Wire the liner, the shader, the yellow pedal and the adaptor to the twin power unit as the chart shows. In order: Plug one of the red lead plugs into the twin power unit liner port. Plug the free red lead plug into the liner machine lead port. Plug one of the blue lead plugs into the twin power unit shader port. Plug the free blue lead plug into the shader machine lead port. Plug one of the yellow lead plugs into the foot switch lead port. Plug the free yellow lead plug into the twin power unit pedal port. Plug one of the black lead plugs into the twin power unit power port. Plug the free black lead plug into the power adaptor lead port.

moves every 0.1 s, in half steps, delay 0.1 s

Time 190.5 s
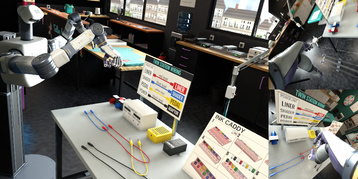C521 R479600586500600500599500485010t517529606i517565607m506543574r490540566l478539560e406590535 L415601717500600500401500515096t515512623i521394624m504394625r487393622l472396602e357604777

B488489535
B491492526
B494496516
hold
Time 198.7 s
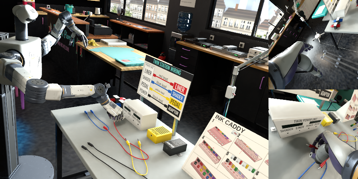C521 R492674574508597523592501462000t517535606i519556608m507545563r490542556l478542551e399618522 L403601721500600500400500507096t515512623i521394624m504394625r487393622l472396602e341604776

R504494513502542502500
R504494513500540502500
R504496513500540502500
R506496513502542500500
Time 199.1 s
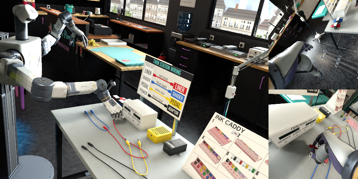C521 R493673576514597520577502437000t517535606i519556608m507545563r490542556l478542551e404618529 L403601721500600500400500507096t515512623i521394624m504394625r487393622l472396602e341603776

R506494513502542500500
R506496513500538502500
R506498515500534502500
R510510514500526500500e522498538
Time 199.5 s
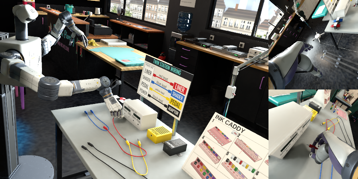C521 R494672579519597516557503418000t517535606i519556608m507545563r490542556l478542551e410619537 L403601721500600500400500507096t515512623i521394624m504394625r487393622l472396602e341603776

R516526513500514500500e517504533
R517528511500506500500e514512529
R507518505
hold
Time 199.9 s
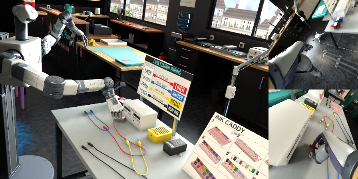C521 R497676581520597515548503412000t517535606i519556608m507545563r490542556l478542551e412620542 L404601721500600500400500507096t515512623i521394624m504394625r487393622l472396602e341604776

hold
hold
R511500510500502502500
R520502517499506504500
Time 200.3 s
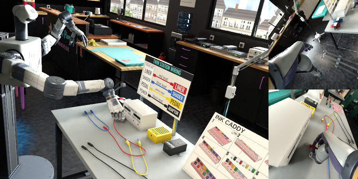C521 R497676581520597515548503412000t517535606i519556608m507545563r490542556l478542551e412620542 L403601721500600500400500507096t515512623i521394624m504394625r487393622l472396602e341604776

R521502520499506504500
R518500515499504504500
R515498510
R513498508
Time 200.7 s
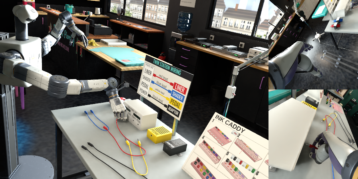C521 R501677585518597514545505411000t517535606i519556608m507545563r490542556l478542551e415620550 L404601721500600500400500507096t515512623i521394624m504394625r487393622l472396602e341604776

R513500508
R511500508
hold
R503500505
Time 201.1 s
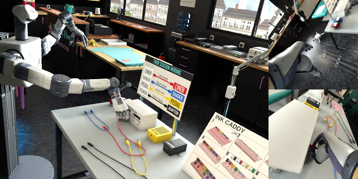C521 R503677586518597514545504411000t516535606i519556608m507545563r490542556l478542551e416620552 L403601721500600500400500507096t515512623i521394624m504394625r487393622l472396602e341604776

hold
hold
R490500496
R480500489500498500500
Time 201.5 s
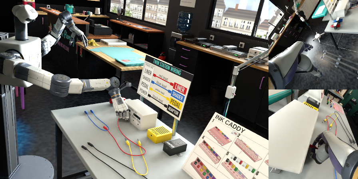C521 R503676586518597514545504411000t516535606i519556608m507545563r490542556l478542551e416620552 L403601721500600500400500507096t515512623i521394624m504394625r487393622l472396602e341604776

R471502479500496500500
R469500479
R478500484
hold
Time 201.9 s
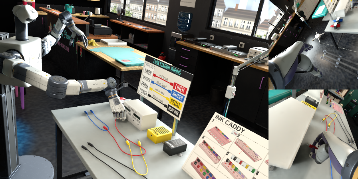C521 R497676582518597514547504412000t517535606i519556608m507545563r490542556l478542551e413621544 L403601721500600500400500507096t515512623i521394624m504394625r487393622l472396602e341604776

hold
R502500502
hold
hold
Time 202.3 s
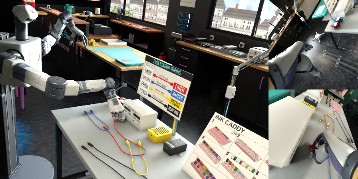C521 R497677582518597514547504412000t517535606i519556608m507545563r490542556l478542551e413621544 L404601721500600500400500507096t515512623i521394624m504394625r487393622l472396602e341604776

R509502506
R518504513502502500500
R520504515
R516502513500502500500
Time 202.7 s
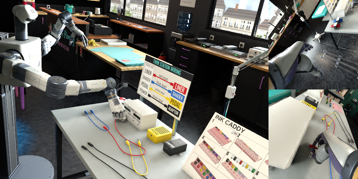C521 R499677584518597515546505411000t517535606i519556608m507545563r490542556l478542551e414621548 L403601721500600500400500507096t515512623i521394624m504394625r487393622l472396602e341604776

R515500510
R513498508
R511500506
R509500506
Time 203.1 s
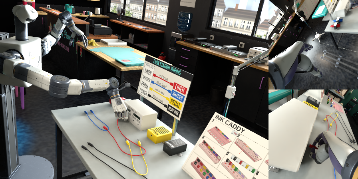C521 R502677586518597515545505411000t517535606i519556608m507545563r490542556l478542551e416621552 L403601721500600500400500507096t515512623i521394624m504394625r487393622l472396602e341604776

R506500503
hold
hold
hold
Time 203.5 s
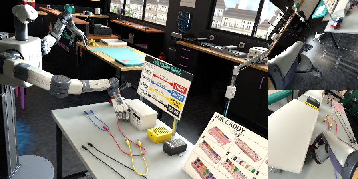C521 R503677586518597515545505411000t516535606i519556608m507545563r490542556l478542551e416621552 L403601721500600500400500507096t515512623i521394624m504394625r487393622l472396602e341604776

R490500496e498490488
R478500488500498500500e491492470
R471500479500496500500
R471500479
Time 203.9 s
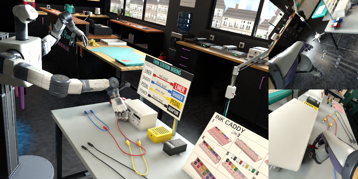C521 R500677585518597515546505411000t517535606i519556608m507545563r490542556l478542551e414620547 L404601721500600500400500507096t515512623i521394624m504394625r487393622l472396602e341603776

R480498485
hold
hold
hold
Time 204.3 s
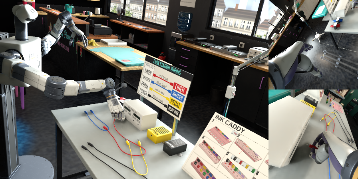C521 R497677582518597515547505412000t517535606i519556608m507545563r490542556l478542551e413620544 L403601721500600500400500507096t515512623i521394624m504394625r487393622l472396602e341603776

hold
R500500500t503510496r500501500
R506500503500502500500
R515498510500506500500
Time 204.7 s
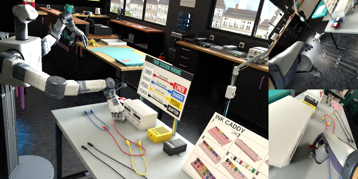C521 R497677582518597515547505412000t517535606i519556608m507545563r490542556l478542551e413620544 L403601721500600500400500507096t515512623i521394624m504394625r487393622l472396602e341603776

R520496515498506502500
R520496515498506500500
R517498511
R515498508
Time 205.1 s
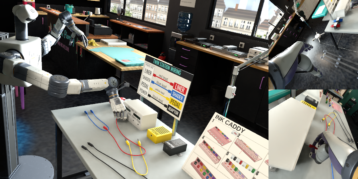C521 R500676585518597514544505410000t518535606i519556608m507545563r490543556l478542551e415620549 L404601721500600500400500507096t515512623i521394624m504394625r487393622l472396602e341603776

R513500508
R511500506
R507500505
hold
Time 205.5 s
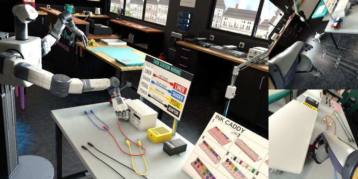C521 R503676586518597513543504410000t517535606i519556608m507545563r490543556l478542551e416620553 L403601721500600500400500507096t515512623i521394624m504394625r487393622l472396602e341603776

hold
hold
R492500497500498500500
R480500489500496500500
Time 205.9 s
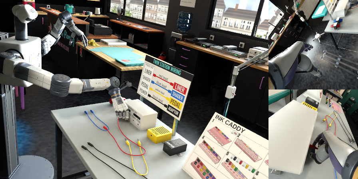C521 R503676586519597513543504410000t517535606i519556608m507545563r490543556l478542551e416620552 L403601721500600500400500507096t515512623i521394624m504394625r487393622l472396602e341603776

R471500481500496502500
R469500479
R480500487500498500500
hold
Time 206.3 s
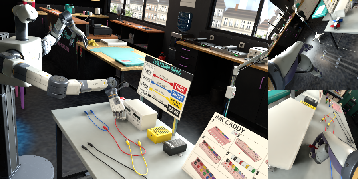C521 R497676583518597514545504411000t518535606i519556608m507545563r490543556l478542551e413621545 L403601721500600500400500507096t515512623i521394624m504394625r487393622l472396602e341603776

hold
hold
hold
R510502504502498500500
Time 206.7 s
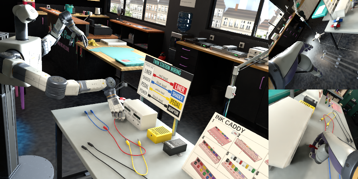C521 R497676582518597514545504411000t518535606i519556608m507545563r490543556l478542551e413621545 L404601721500600500400500507096t515512623i521394624m504394625r487393622l472396602e341603776

R519502505502496500500
R525504510502494500500e506494515
R523502510
R519500509
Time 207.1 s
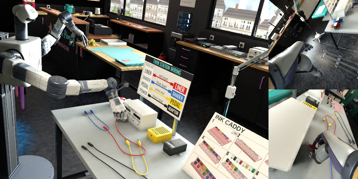C521 R501677584517597516548506412000t518535606i519556608m507545563r490543556l478542551e415620548 L404601721500600500400500507096t515512623i521394624m504394625r487393622l472396602e341604776

R513498508
R511500506500500498500
R511500508
hold
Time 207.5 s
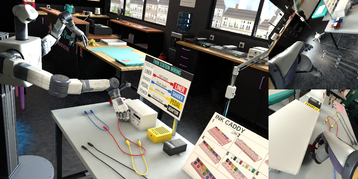C521 R504677585518597516548505413000t518535606i519556608m507545563r490543556l478542551e416620551 L403601721500600500400500507096t515512623i521394624m504394625r487393622l472396602e341604776

hold
hold
R506500503500504500500t502514492i503486492
R509500506500508500500t502516490i503485490
